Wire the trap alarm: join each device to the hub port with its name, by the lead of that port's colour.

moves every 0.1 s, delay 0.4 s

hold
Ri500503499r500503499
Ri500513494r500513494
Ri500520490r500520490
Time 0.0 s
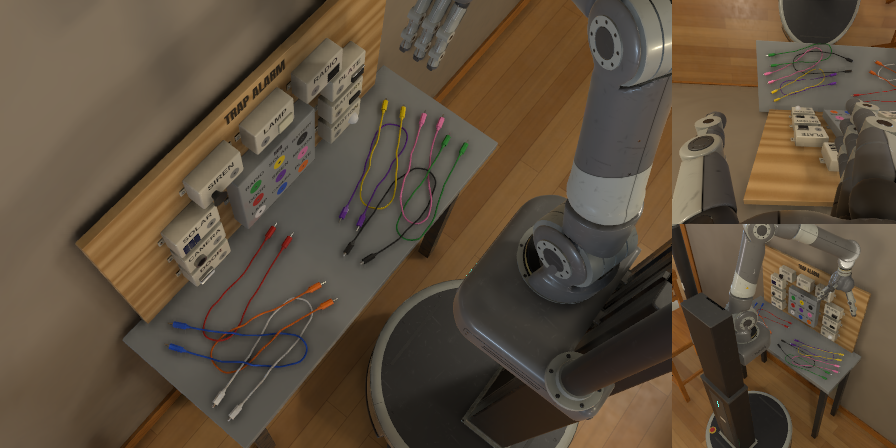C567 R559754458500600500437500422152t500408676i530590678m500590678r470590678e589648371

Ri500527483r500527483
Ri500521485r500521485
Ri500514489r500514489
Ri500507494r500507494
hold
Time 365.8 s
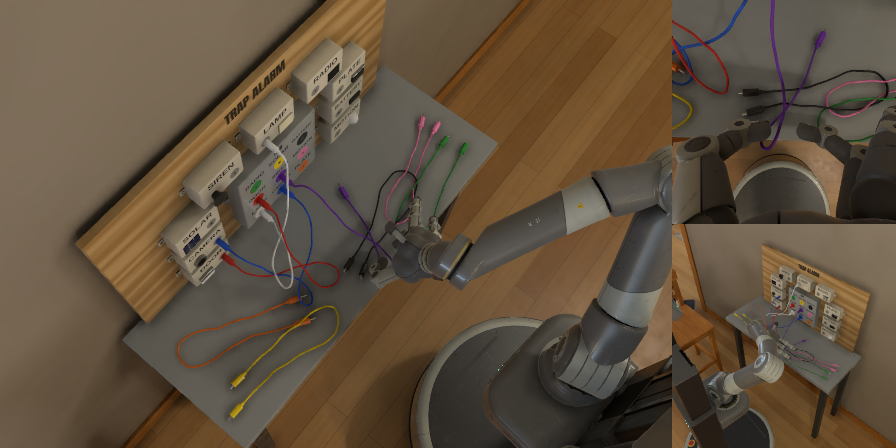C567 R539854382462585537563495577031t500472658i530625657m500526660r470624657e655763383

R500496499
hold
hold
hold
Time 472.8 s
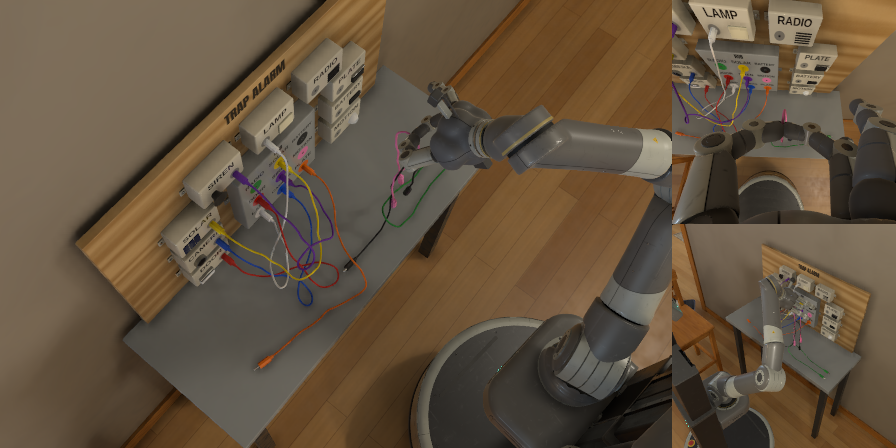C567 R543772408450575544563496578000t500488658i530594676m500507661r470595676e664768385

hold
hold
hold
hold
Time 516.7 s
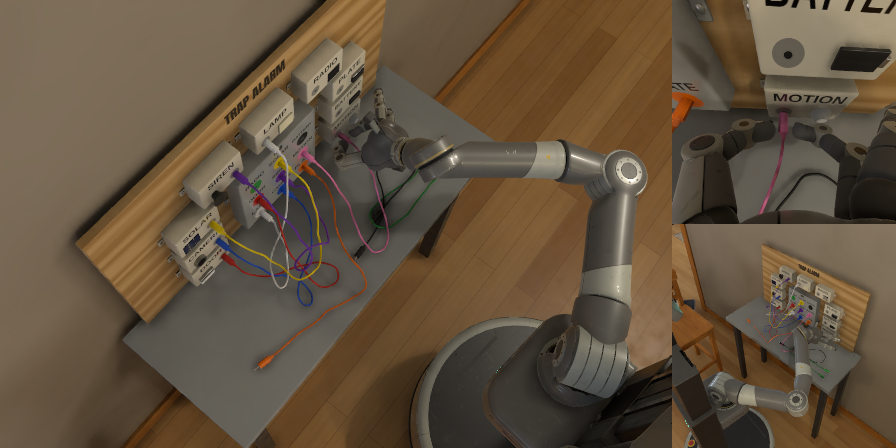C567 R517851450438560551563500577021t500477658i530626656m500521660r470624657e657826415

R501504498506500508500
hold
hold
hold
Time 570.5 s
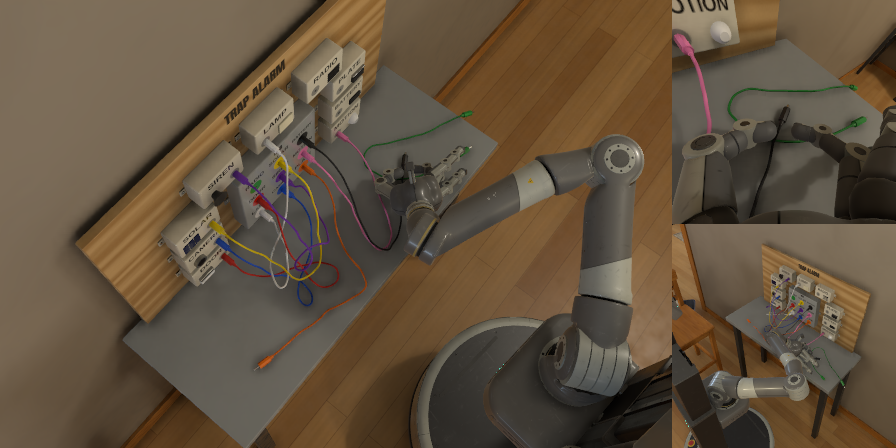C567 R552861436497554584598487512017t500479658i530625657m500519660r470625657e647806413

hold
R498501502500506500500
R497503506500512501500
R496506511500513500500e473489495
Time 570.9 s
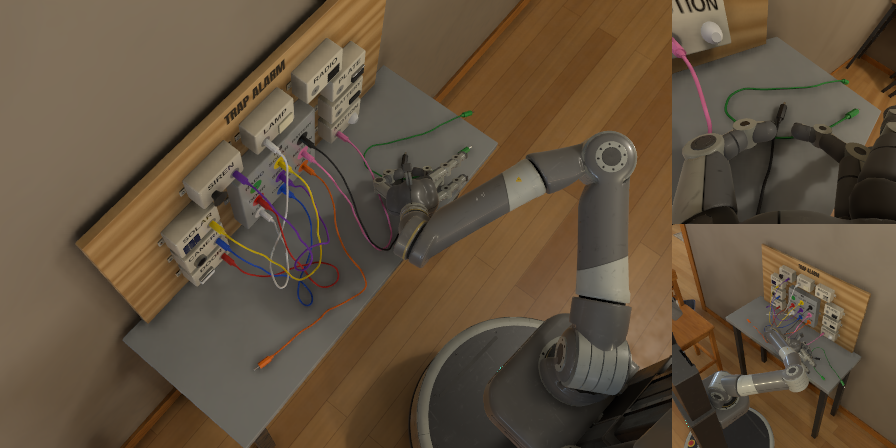C567 R552860435502554584599486506018t500478658i530625657m500519660r470625657e640799411

R499510516499512500500e479499499
R500512517499508500500e489507503
R502511515500504500500
R502510511
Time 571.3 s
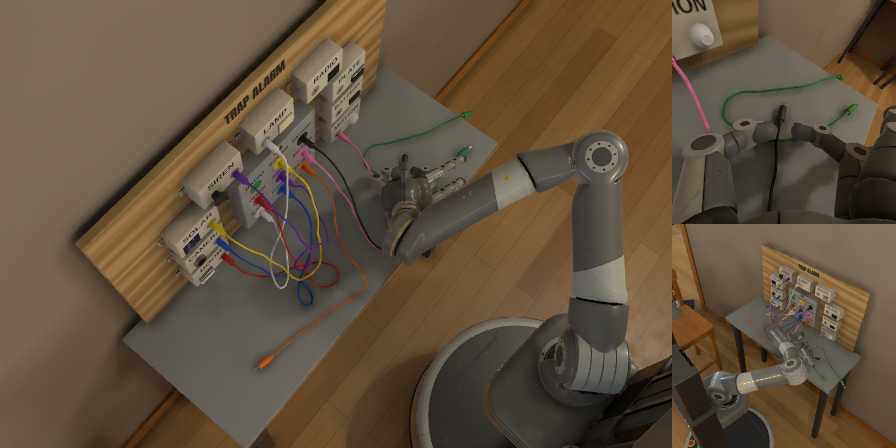C567 R551861437511553584599486495018t500478658i530625657m500519660r470625657e634795410

R501508507
R501503504
R500501501
hold
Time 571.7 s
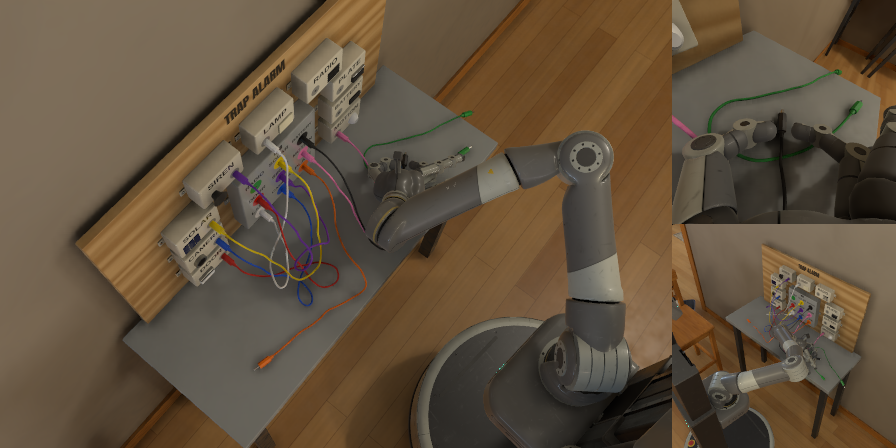C567 R552866444520554582598486485018t500478658i530625657m500519660r470625657e628796410

hold
Rt500504500m500496500
Rt500505500m500495500
Rt500505500m500495500
Rt500504500m500495500
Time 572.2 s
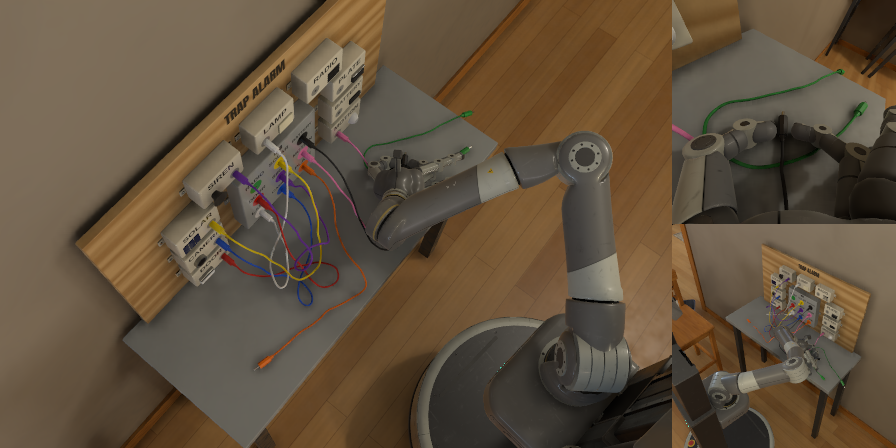C567 R552867445520554582598486485018t500478658i530625657m500519660r470625657e629798411

Rt500503500m500495500
Rt500504500m500495500
Rt500502498i500499501m500495497r500499501
Rt500507496i500493506m500488493r500494505
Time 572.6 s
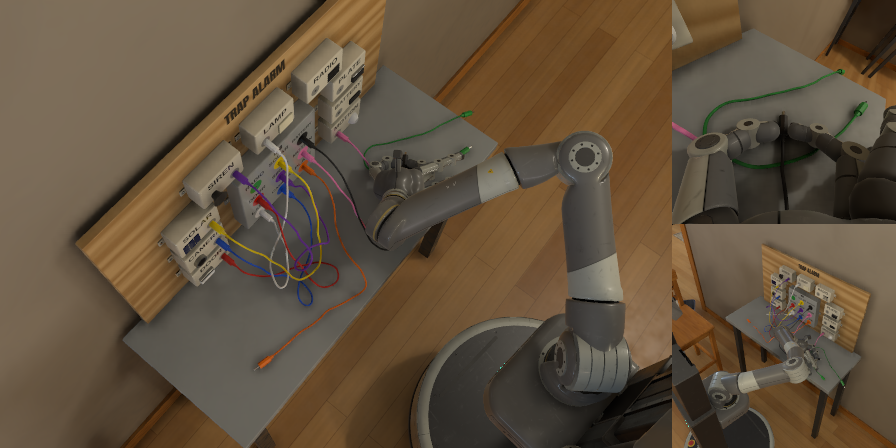C567 R552867445520554582598486485008t500483658i530625657m500514660r470625657e629798411

Rt500511493m500481488r500493506
Rt500512492i500492506m500480487r500493506
Ri500492506r500492506
Ri500492506r500492506
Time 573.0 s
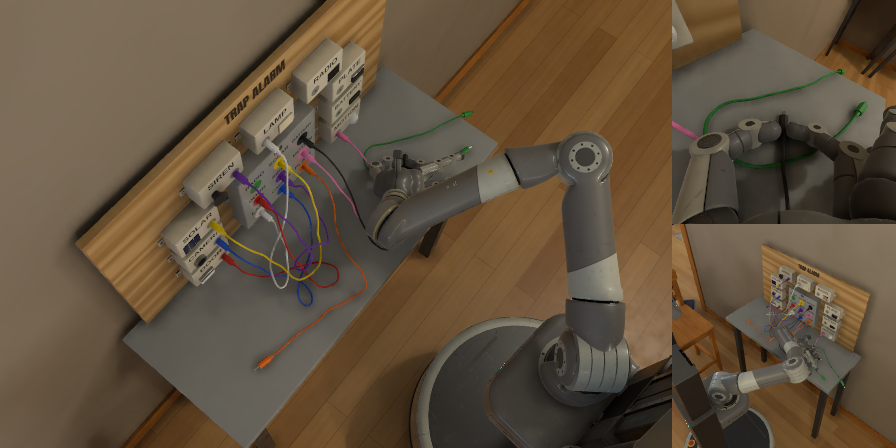C567 R552867445520554582598486485006t500484658i530624657m500513661r470625657e629798411

Ri500492505r500492506
Ri500492505r500492506
Ri500492505
R500499500t500514491i500492505m500477485
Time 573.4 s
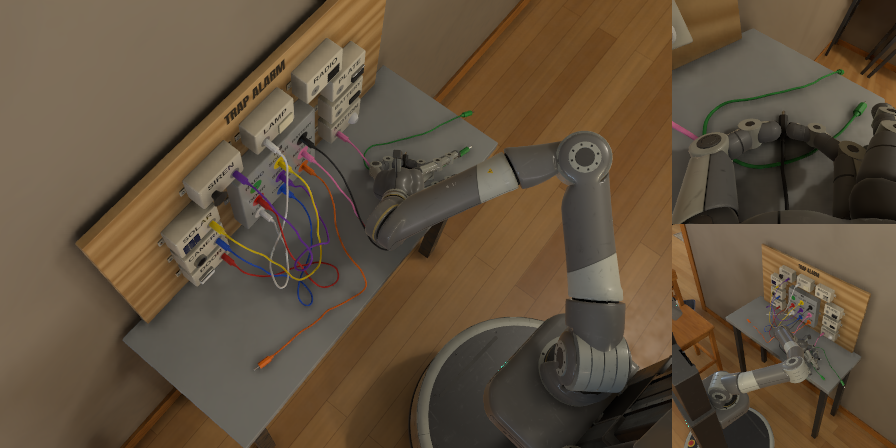C567 R552867445521554582598485485006t500484658i530614665m500513661r470621660e629798411

R500486500500499502500t500518488i500492505m500471480r500492506e509497499
R500470499500496502500t500519488i500494503m500470479r500492506e518494498
R501455495499488503500t500518488i500496502m500472480r500492505e537498499
R500448492498480504500t500515490i500496502m500476484r500492505e553510501
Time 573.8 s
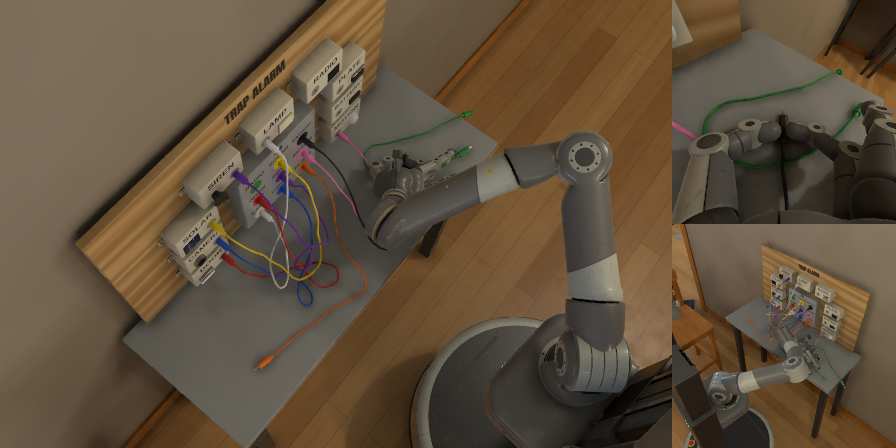C567 R552867445521554581598485485006t500484658i530605671m500513661r470619662e628798411

R500453490498474504500t500512493i500495502m500481489r500492505e558533505
R497462489498471503500t500513492i500497501m500480487r500492505e553553507
R493467490498470503500t500515491m500477485r500491504e540563506
R488468490498470503500t500516489m500474482r500494503e528564505
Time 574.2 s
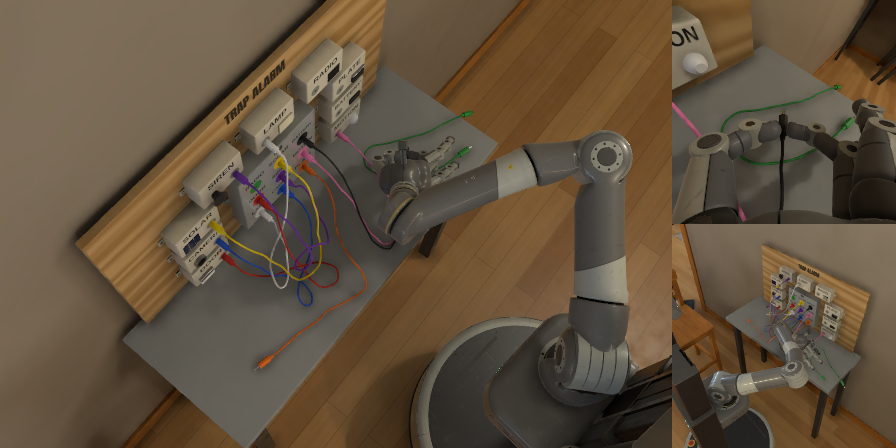C567 R551853443508556582599488498005t500484659i530597675m500513661r470609669e637797410

R482470493498469503500t500518488m500472480r500495502e512564504
R470476500499468504500t500520487m500470478r500497501e493564504
R458483509499471505500e476558505
R452496520500481505500e464544505
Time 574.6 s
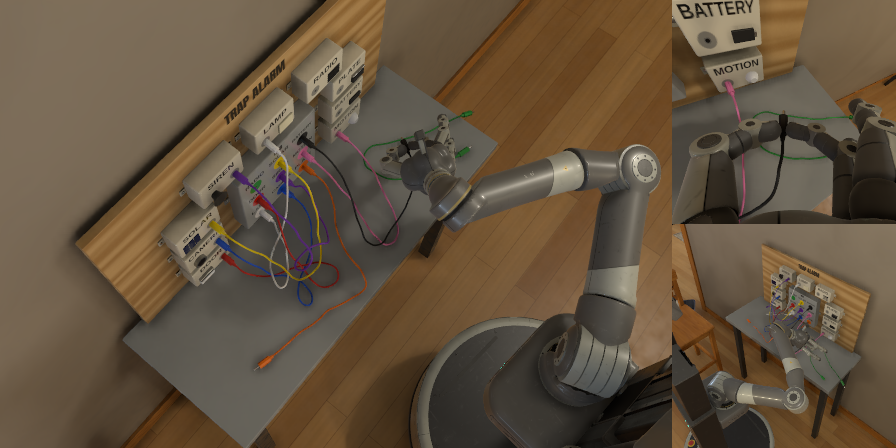C567 R548836438471559575591493540005t500484659i530594677m500513661r470598675e659816413

R453507527500491504500m500469477e462532504
R462508525e468518503
R474504518501499501500e478507502
R487502509
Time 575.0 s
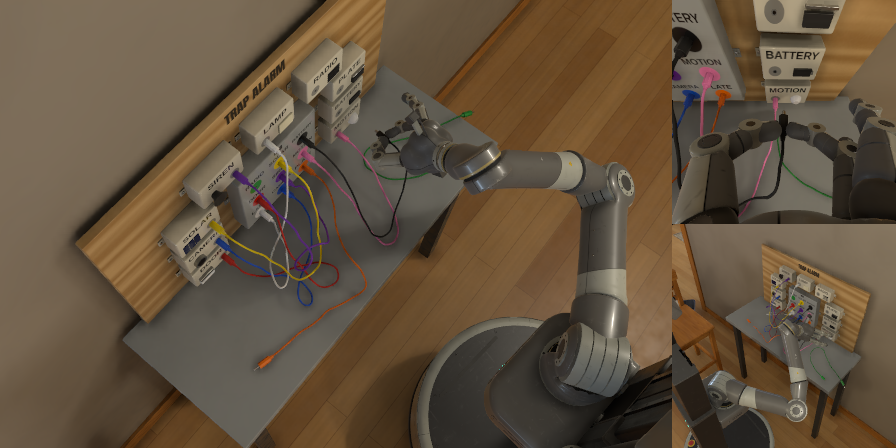C567 R534826439440559554566499575005t500484659i530594677m500513662r470594676e657840415

R495502503
Rt500518488m500471480
Rt500515490i500497501m500476484r500497502
Rt500511493i500495502m500481488r500494503
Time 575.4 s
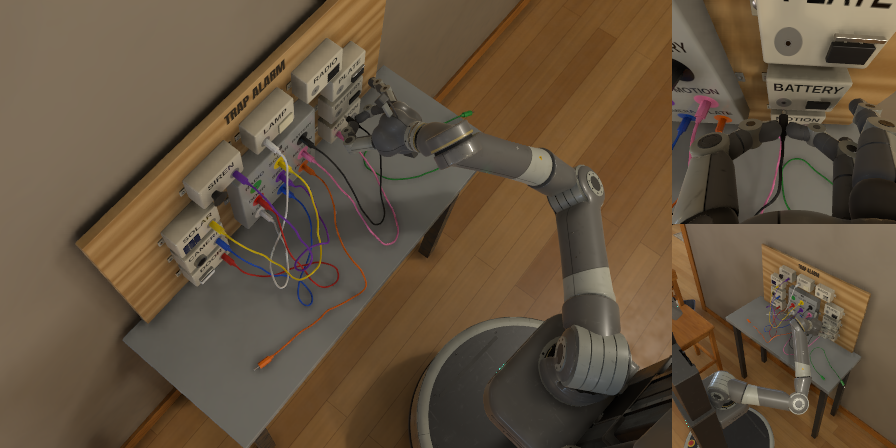C567 R520828449436557551563500578005t500484659i530594677m500513662r470594676e643847416

Rt500510494i500498501m500483490r500497501
Ri500502499r500503499
Ri500517492r500517491
Ri500517491r500517491
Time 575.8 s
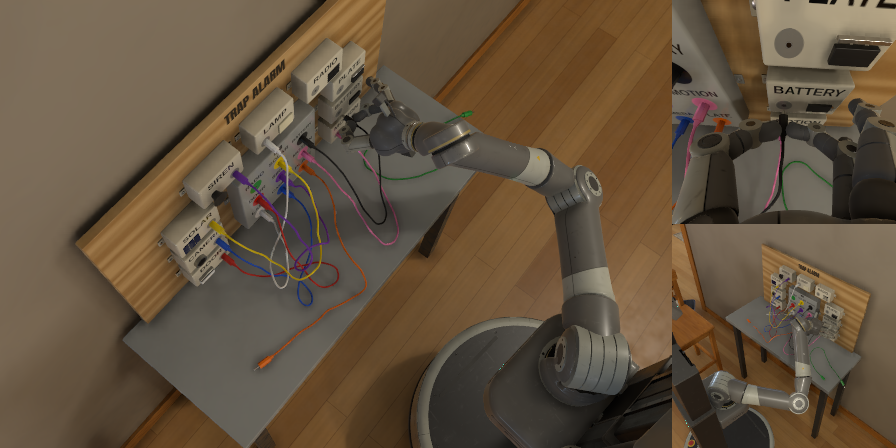C567 R519828449436557552563500578005t500484659i530592677m500513662r470593677e643848416

Ri500517490r500517490
Ri500516489r500516489
Ri500516488r500514490
Ri500512490r500511492
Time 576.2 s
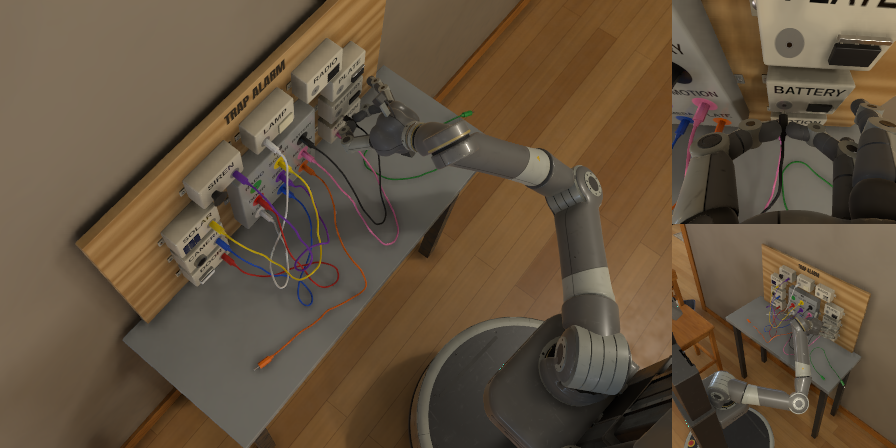C567 R519828449436557552563500578005t500484659i530600674m500513662r470600674e643848416

Ri500509493r500507495
Rr500506495
hold
hold
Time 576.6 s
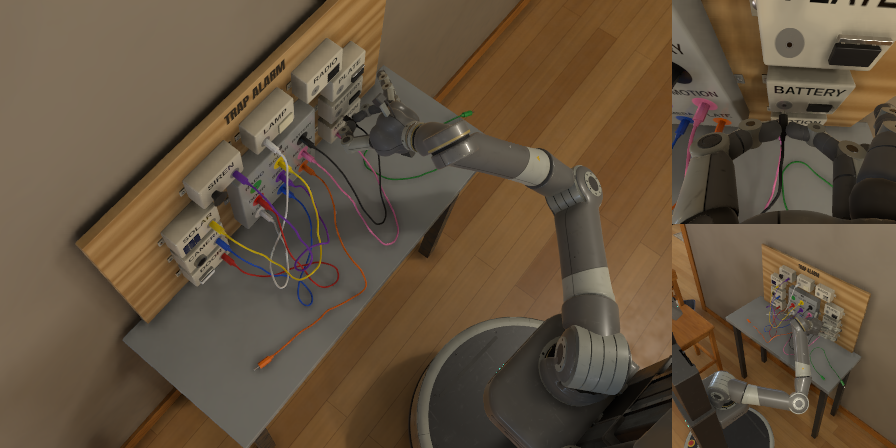C567 R519828449436557552563500578005t500484659i530620661m500513662r470619661e643848416

R500500500501500501500
R499500501502501502500
R498500502
R497500503
R497500503
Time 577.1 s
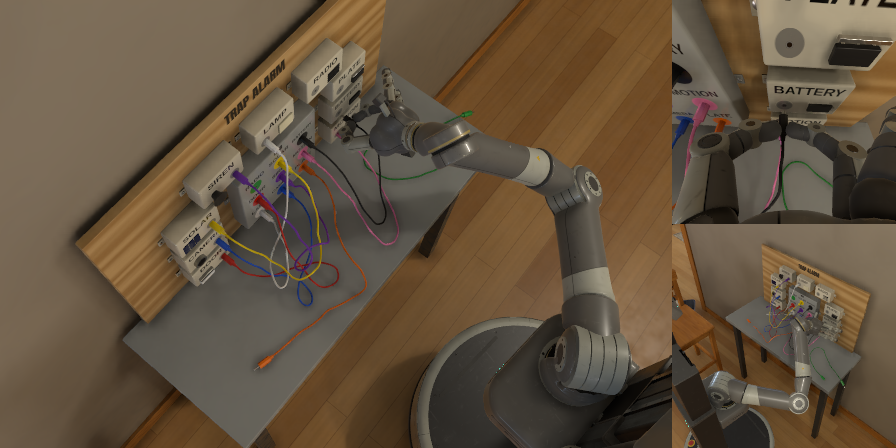C567 R519828449436557552563500578005t500484659i530627655m500513662r470626655e643848416

R497500502
R498499501
R499499501
R499500501
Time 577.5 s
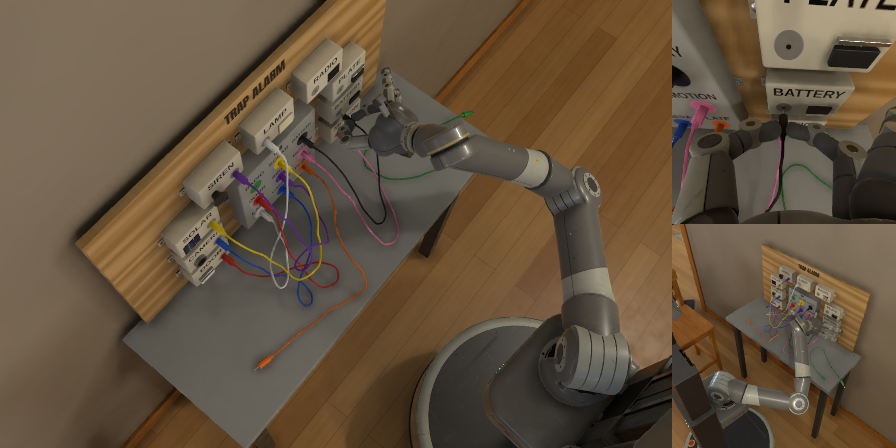C567 R518828450435555553563500577005t500484659i530627655m500513662r470627655e642849416

hold
hold
hold
hold
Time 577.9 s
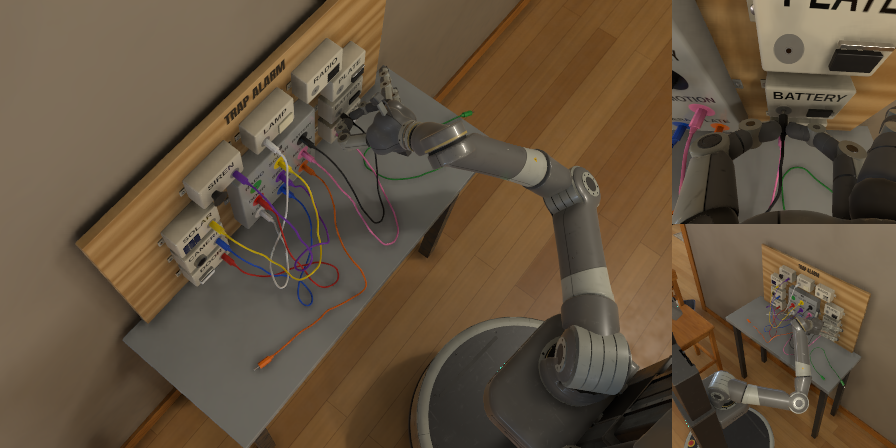C567 R517828450435555553563500577005t500484659i530627655m500513662r470627655e642849416

R498500502
R497500503
R497500502
R498500502
hold
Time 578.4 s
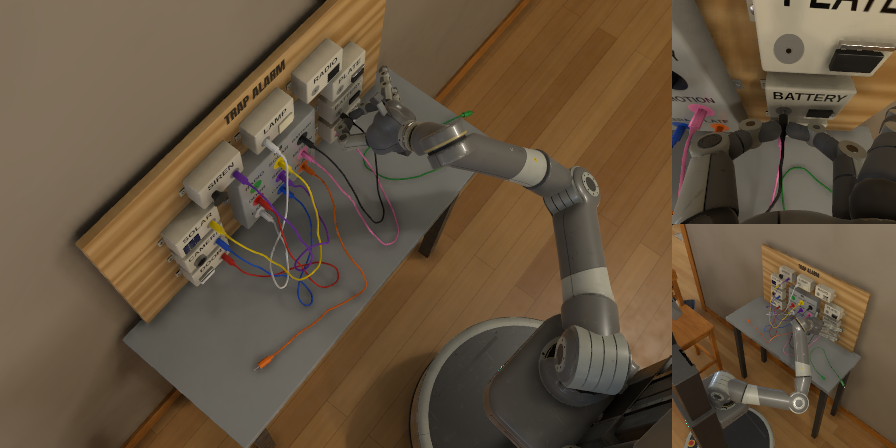C567 R517828450435555553563500577005t500484659i530627655m500513662r470627655e641849416

hold
hold
R498500501499500499500
R498499501498500498500e495496501
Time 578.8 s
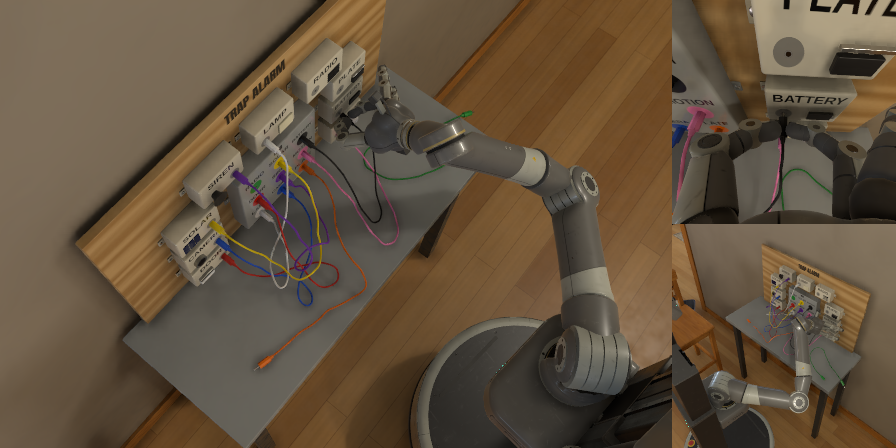C567 R516828451435555553563500577005t500484659i530627655m500512662r470627655e641848416

R498499501498500497500
R498499501498500497500
R498499501498500497500
R498499501497500497500
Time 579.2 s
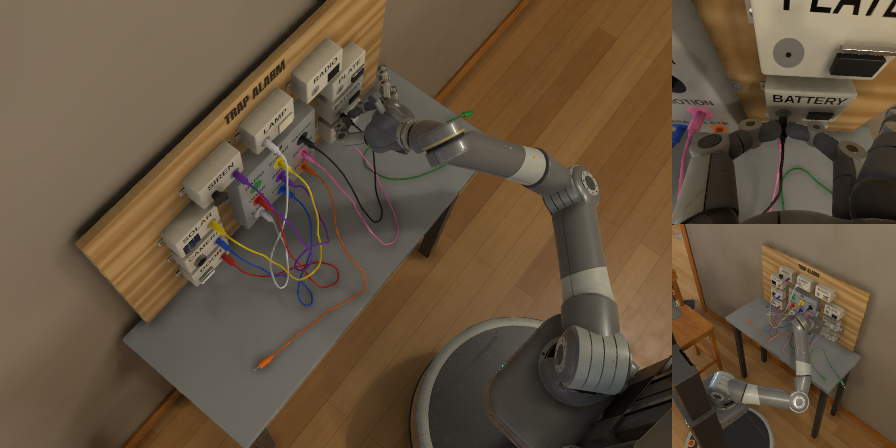C567 R516828451436556553563500577005t500484659i530627655m500512662r470627655e641848416

R498499501497500498500
R499499501498500498500
R499499501
hold
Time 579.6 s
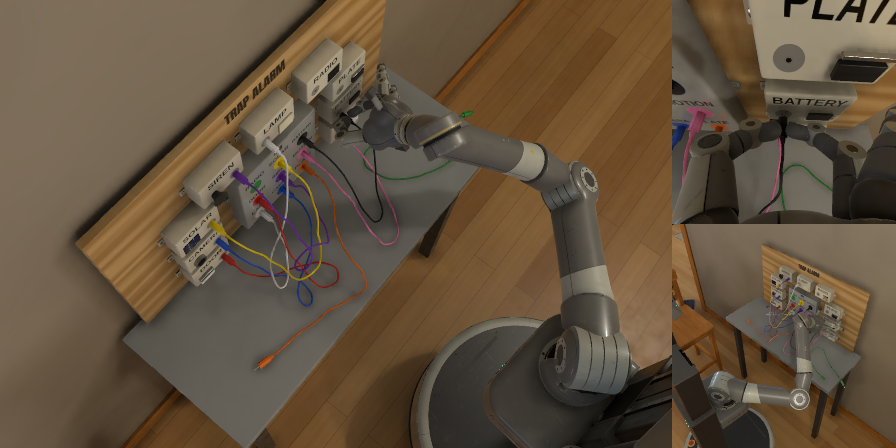C567 R516828451439561551563499577005t500484659i530627655m500512662r470627655e639844417

hold
hold
hold
hold
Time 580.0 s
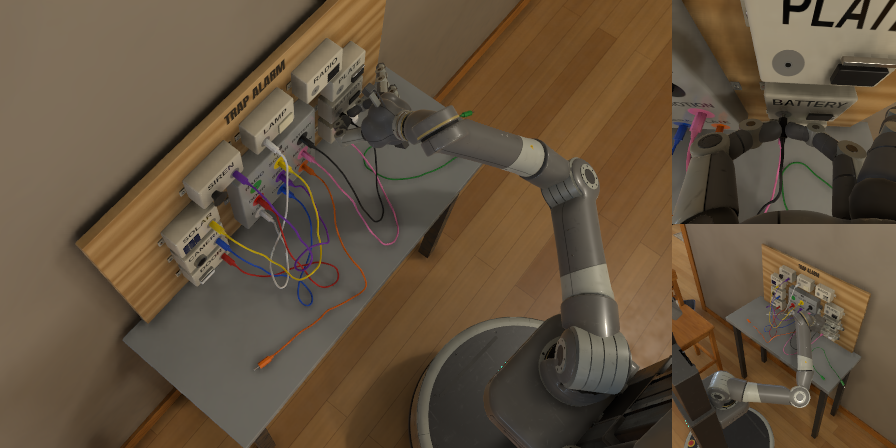C567 R516827451440563549563500577000t500488657i530627655m500506658r470627655e638841417

hold
R500500500
Re506493500
Re513483500
Re515476500
hold
Re514473498
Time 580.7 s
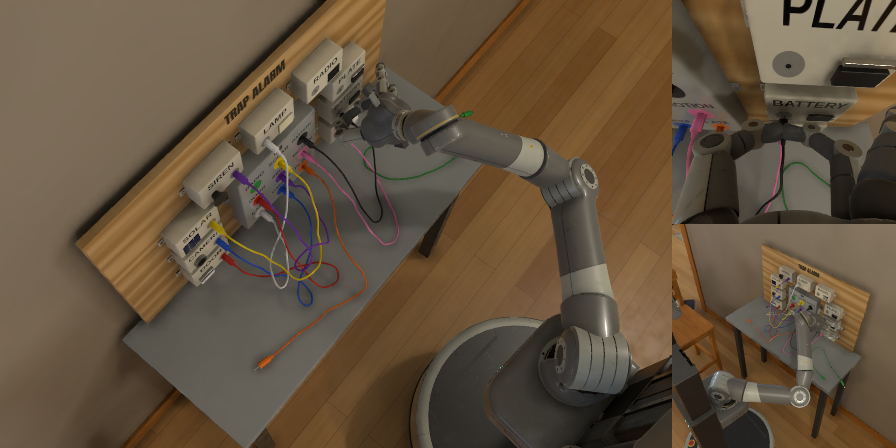C567 R516827451440563549563500577000t500488657i530627655m500506658r470627655e638841417

Re518463496
Re516468495
Re511474495
R500499500e510472494
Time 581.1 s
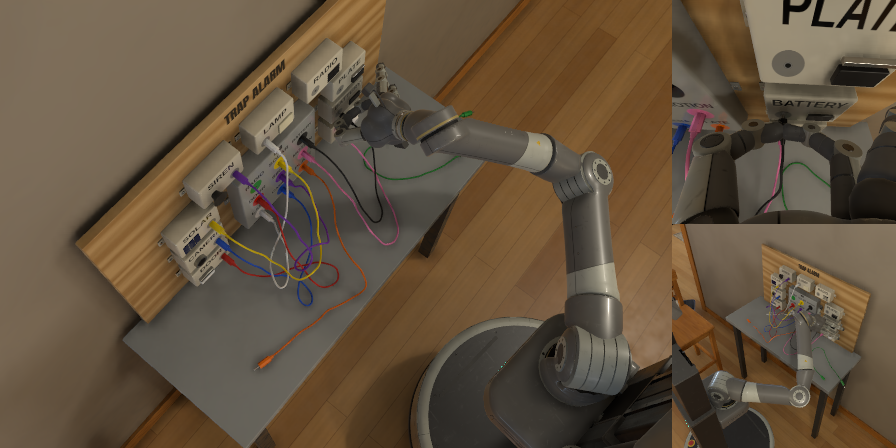C567 R516827451440563549563499577000t500488657i530627655m500506658r470627655e643833417

Re509472493
Re508472492
Re507471491
Re507471490
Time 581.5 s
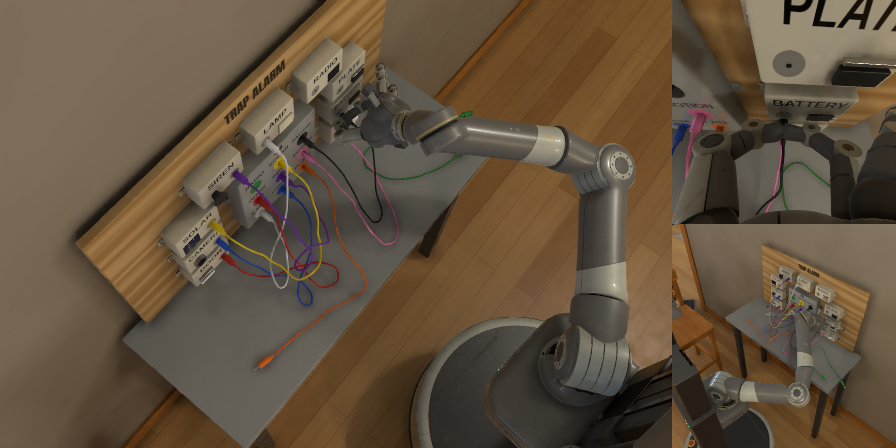C567 R516827451440563549563500577000t500488657i530627655m500506658r470627655e649819416

Re506471489
Re504472488
Re503472487
Rt500495501i500498502m500509502r500498502e502473487
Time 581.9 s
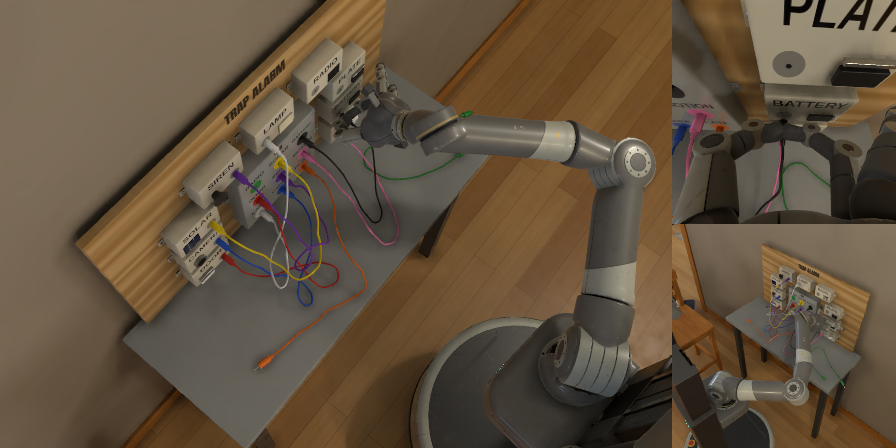C567 R516827451440563549563499577000t500488657i530627655m500506658r470627655e653806412

Rt500487502m500516502e501480490
Re500488494
Rt500492500
hold
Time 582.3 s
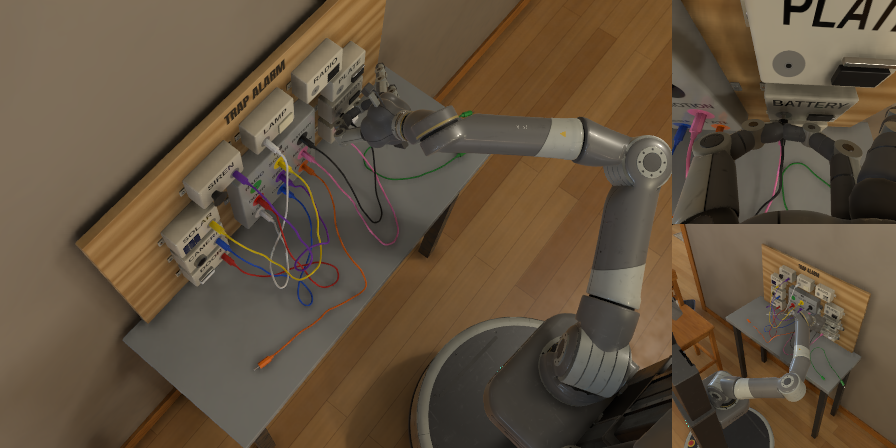C567 R516827451440563549563500577000t500488657i530627655m500506658r470627655e655794407

hold
Rm500499500
R500499500m500499500
hold
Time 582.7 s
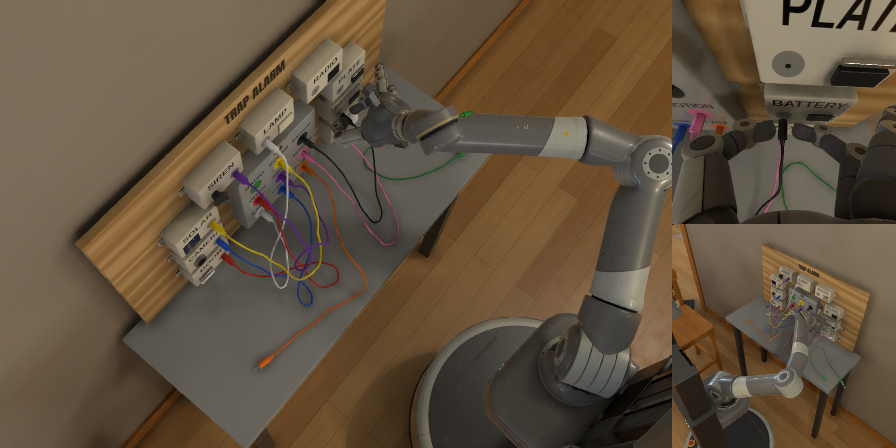C567 R516827451440563549563500577020t500477658i530625657m500521660r470625657e655788404

Rt500501500
R501500499
hold
R502499498
R504500497501500501500
R506502495502500502500
R509506494505500506500
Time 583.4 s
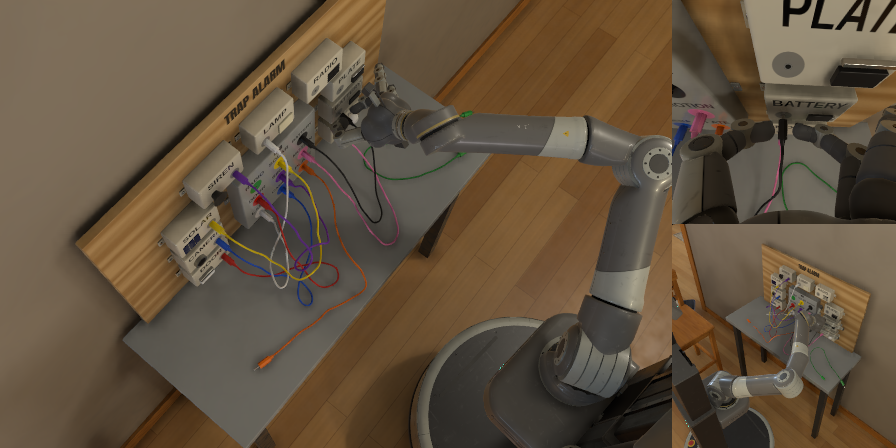C567 R516827451440563549563500577021t500477657i530625657m500521660r470625657e655788404

R509510493509500511500
R507512494511500513500
R503512496510499513500e521542511
R501506498506499509500
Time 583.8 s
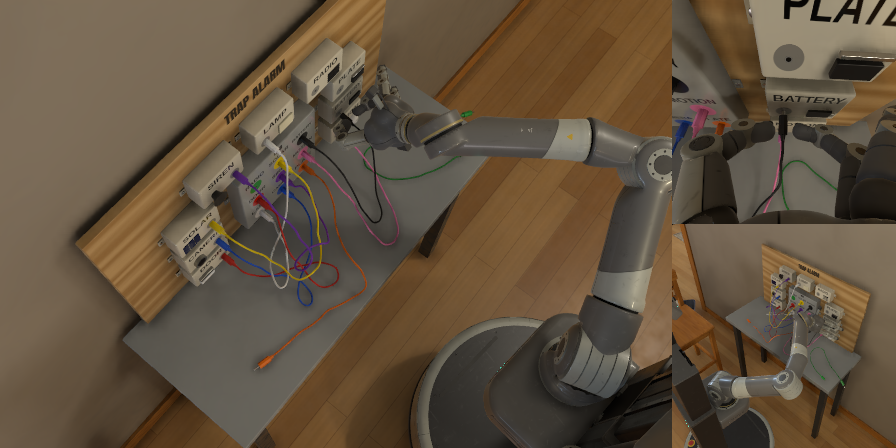C567 R518827450439562550563499577021t500477657i530625657m500521660r470625657e658788403

R501502500
hold
hold
hold
